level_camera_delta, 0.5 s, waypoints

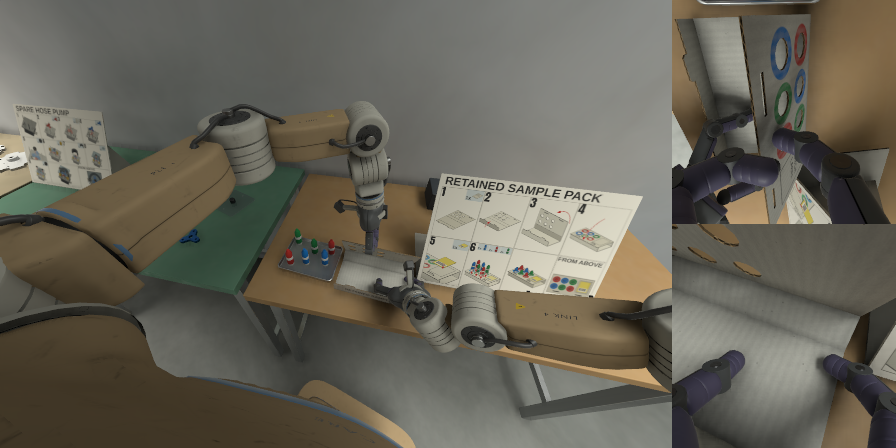R 161 555 327, -5 66 75, 100 0 7, 62, tips 0 -39 146, 0 39 146. L 100 455 377, 18 98 -1, 27 -4 96, 0, tips 0 -1 146, 0 -11 108. Base. Camera 571, 0 71 70, 100 0 0

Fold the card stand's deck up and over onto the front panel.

R501509498498499499509t500498501i500507501 L497507491500500500501t500501500i500500500 B500500500
